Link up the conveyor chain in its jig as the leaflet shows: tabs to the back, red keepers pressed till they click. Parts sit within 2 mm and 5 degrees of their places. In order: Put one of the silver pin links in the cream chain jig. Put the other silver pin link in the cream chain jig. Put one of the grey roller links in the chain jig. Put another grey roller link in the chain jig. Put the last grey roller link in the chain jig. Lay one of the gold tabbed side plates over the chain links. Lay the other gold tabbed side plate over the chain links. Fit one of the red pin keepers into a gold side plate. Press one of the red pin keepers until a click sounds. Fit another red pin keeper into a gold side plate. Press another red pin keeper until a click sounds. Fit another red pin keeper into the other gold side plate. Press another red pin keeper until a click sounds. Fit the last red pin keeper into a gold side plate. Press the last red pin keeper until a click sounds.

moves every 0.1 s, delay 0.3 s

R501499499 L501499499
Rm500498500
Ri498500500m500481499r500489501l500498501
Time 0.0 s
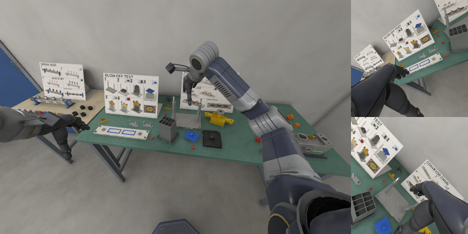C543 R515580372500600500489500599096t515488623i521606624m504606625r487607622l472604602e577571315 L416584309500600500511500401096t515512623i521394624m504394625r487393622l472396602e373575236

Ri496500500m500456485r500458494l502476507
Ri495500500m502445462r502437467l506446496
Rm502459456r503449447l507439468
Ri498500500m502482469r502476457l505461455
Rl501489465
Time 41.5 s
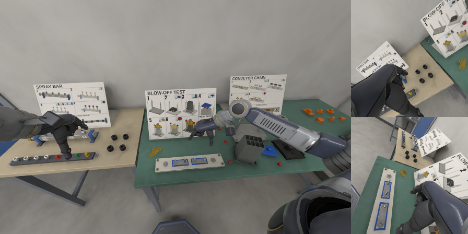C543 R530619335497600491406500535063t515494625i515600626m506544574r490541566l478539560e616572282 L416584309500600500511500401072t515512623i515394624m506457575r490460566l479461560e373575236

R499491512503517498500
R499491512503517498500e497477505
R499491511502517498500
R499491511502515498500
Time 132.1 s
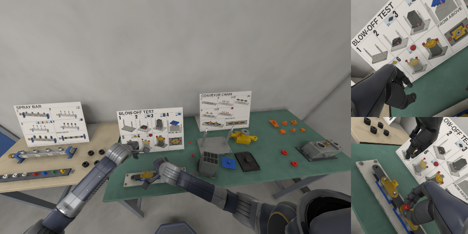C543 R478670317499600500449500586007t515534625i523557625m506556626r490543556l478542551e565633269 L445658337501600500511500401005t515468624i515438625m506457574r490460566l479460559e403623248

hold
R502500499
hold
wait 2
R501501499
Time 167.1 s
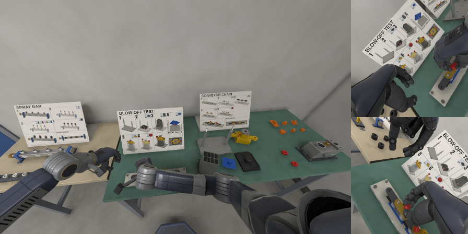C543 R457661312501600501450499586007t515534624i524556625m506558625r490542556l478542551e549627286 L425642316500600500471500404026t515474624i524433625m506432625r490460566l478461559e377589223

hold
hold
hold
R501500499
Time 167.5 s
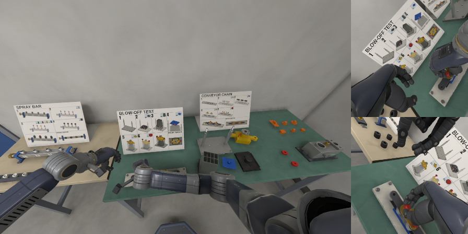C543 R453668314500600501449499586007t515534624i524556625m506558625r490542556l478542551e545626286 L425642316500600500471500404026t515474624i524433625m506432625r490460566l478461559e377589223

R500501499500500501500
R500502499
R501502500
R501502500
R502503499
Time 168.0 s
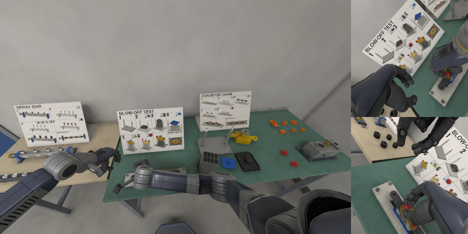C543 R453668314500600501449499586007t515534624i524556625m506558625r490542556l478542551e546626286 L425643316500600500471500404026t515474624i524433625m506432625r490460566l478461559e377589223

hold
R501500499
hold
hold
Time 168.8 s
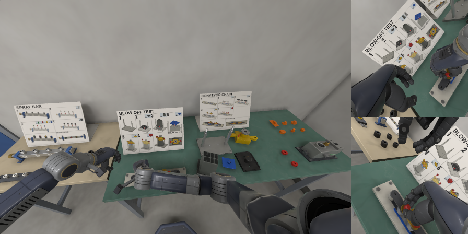C543 R453670314499600501449499586007t515534624i524556625m506558625r490542556l478542551e546627285 L425642316500600500471500404026t515474624i524433625m506432625r490460566l478461559e377589223

R501500499t500498500i500502500m500502500r500499500
Rt500497499i500503499m500503499
Rt500496500i500504500m500504500
Ri500503500m500503500
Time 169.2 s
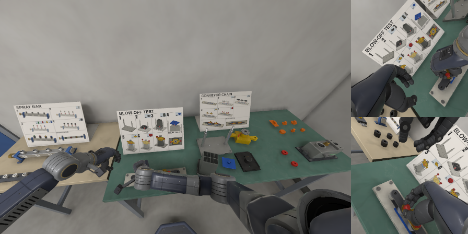C543 R453671314500600501449499586009t515533624i524557626m506559625r490542556l478542551e546627285 L425642316500600500471500404026t515474624i524433625m506432625r490460566l478461559e377589223

Rt500499500i500505500m500502500r500499502l500499501
R501494499m500501500r500499506l501498505
R501490499t500505500i499495500m500496500r500499510l501497509
R501490500i499496500
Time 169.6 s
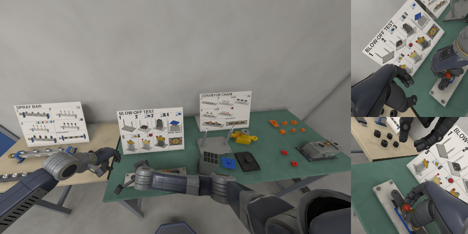C543 R453671314499600501449499586017t515529624i524561625m506563625r490542556l478542551e546627285 L425642316500600500471500404026t515474624i524433625m506432625r490460566l478461559e377589223

R501493500i500495500m500496500r500500504
R501496500t500504500i500495500m500495500
Rt500504500
Ri500495500m500495500
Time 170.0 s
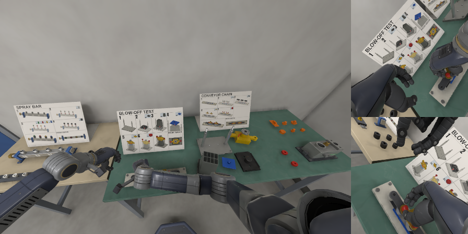C543 R453668314499600501449499586012t515533624i524559625m506560625r490540565l479539559e546626286 L425642316500600500471500404026t515474624i524433625m506432625r490460566l478461559e377589223

R501501499t500504500i500495500m500495500
R501504499t500504500m500495500
R501506499t500504500
R501507499t500504500
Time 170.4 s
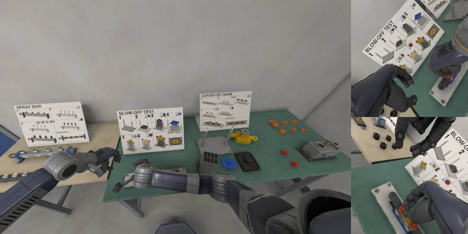C543 R453667314499600501449499586004t515537624i524555626m506556625r490540566l479539560e546626286 L425642316500600500471500404026t515474624i524433625m506432625r490460566l478461559e377589223

R502508498t501504499i499497499m500499500l500500499
R502510497t501507497i499495498m500497499r500500497l500501498
R502511498l501500497
Rr500500497l501500497
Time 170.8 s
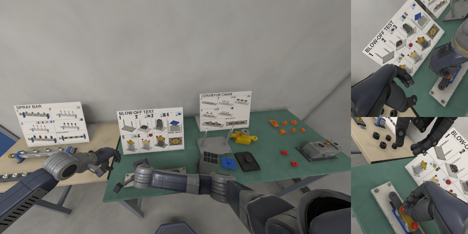C543 R452668315499600501449498586000t515540625i524551626m506550625r490540566l479539560e546626286 L425642316500600500471500404026t515474624i524433625m506432625r490460566l478461559e377589223

R502509497r500500497l500500498
R502504497
R502498497l500501499
R501493497t500502499i500502500m500502500r500501500l501500500e499497504
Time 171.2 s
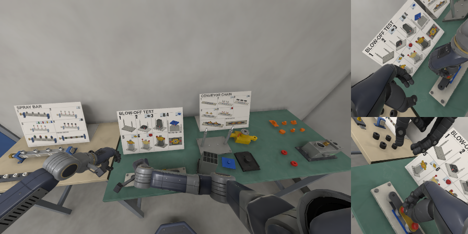C543 R452669316499600502449498586000t515540624i524548625m506550624r490540563l479539557e545627286 L424643316500600500471500404026t515474624i524433625m506432625r490460566l478461559e377589224

R501488497t500492500i501510501m500511500r500500502l500500502e499496506
Rt500486501i502517502m500515501l500499504
R502496499t500486501i500515501m500514501r500500502
Ri499510500r500500502
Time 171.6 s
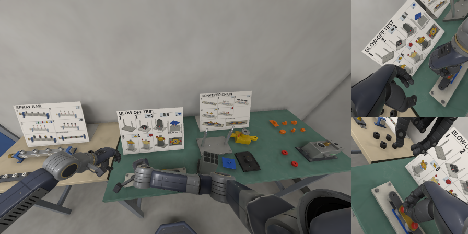C543 R453667314500600501449499586000t515541624i524549625m506550625r490540561l479540555e546626286 L425643316500600500471500404026t515474624i524433625m506432625r490460566l478461559e377589223

Rt500497500r500500502
Rr500500502
hold
R503496497t500493500i500506500m500507500 L501494499
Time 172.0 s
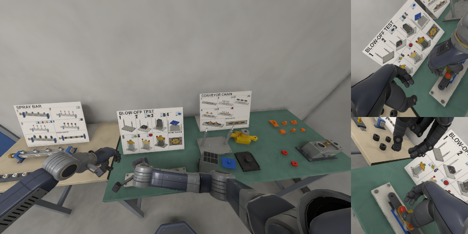C543 R453665314499600501449499586024t515527624i524566626m506566625r490540564l479539559e545625287 L425642316500600500471500404026t515474624i524433625m506432625r490460566l478461559e377589223

R507488493t500485500i500515500m500515500 L501485499
R511480488t500478500i500522500m500521500 L502476499e495485504
R515472483t500475500i500525499m500525500 L502470499e494481505
R518467480t501477499i500524498m500525499 L501470499
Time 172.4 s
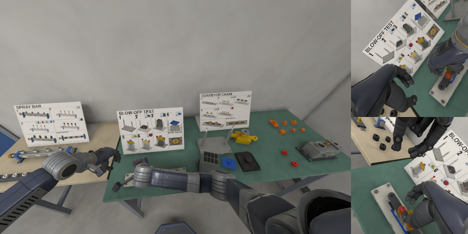C543 R453664314499600501449499586028t515525624i524569626m506568625r490540566l479539559e546626287 L425641316500600500471500404026t515474624i524433625m506432625r490460566l478461559e377588223

R520466479t500484498 L501476499
R518467480t500491498 L502485499
R516471482500500499500t500496499m500503500
R513476485e497496507
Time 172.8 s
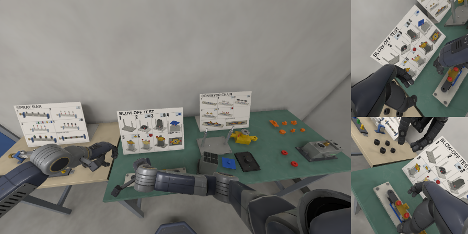C543 R459653308499600501449498586086t515497625i524598625m506598626r490540566l479539559e549627286 L424630316500600500471500404026t515474624i524433625m506432625r490460566l478461559e375582225

R510482489 L500500499
R507489493
L501499499
hold
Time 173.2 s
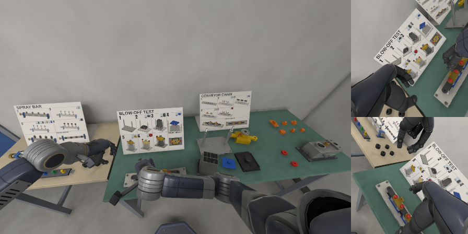C543 R466641300499600501449498586096t515488623i524606624m506607625r490540566l479539559e549626286 L425626316500600500471500404026t515474624i524433625m506432625r490460566l478461559e374580225

R501499499
hold
hold
hold
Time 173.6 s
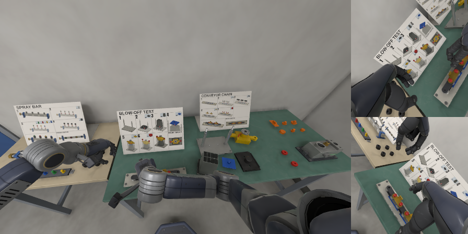C543 R467638298500600501449499586096t515488623i524606624m506607625r490540566l479539559e548626287 L425626316500600500471500404026t515474624i524433625m506432625r490460566l478461559e374580225

hold
hold
hold
hold
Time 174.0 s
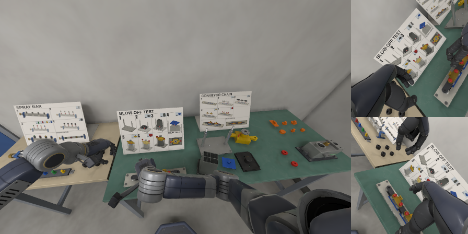C543 R467638298500600501449499586096t515488623i524606624m506607625r490540566l479539559e548626287 L425626316500600500471500404026t515474624i524433625m506432625r490460566l478461559e374580225

hold
hold
hold
hold
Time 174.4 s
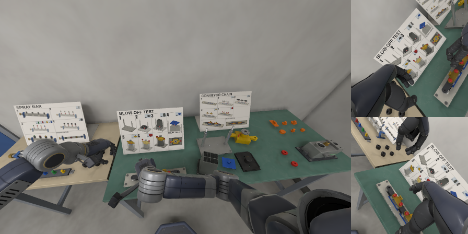C543 R467638298500600501449499586096t515488623i524606624m506607625r490540566l479539559e548626287 L425626316500600500471500404026t515474624i524433625m506432625r490460566l478461559e374580225

done
